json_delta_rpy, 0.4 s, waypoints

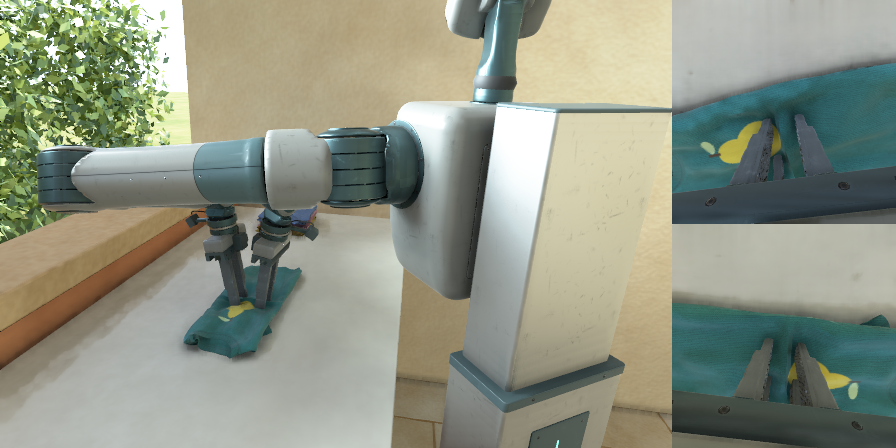R 421 285 818, 9 14 -99, -80 60 1, 30. L 456 339 818, -10 -14 -99, 80 -60 1, 30. Base. Camera -531 534 1339, 86 -39 -32, -40 -91 3

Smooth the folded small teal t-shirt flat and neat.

{"right": {"position": {"x": 1.0, "y": -0.1, "z": -3.1}, "rotation": {"roll": 0.2, "pitch": 0.1, "yaw": 0.0}, "grip": 0.16}, "left": {"position": {"x": 0.0, "y": -0.1, "z": -2.6}, "rotation": {"roll": -0.6, "pitch": 0.0, "yaw": 0.0}, "grip": 0.16}, "base": {"forward": 0.0, "left": 0.1, "turn_left": 0.0}}
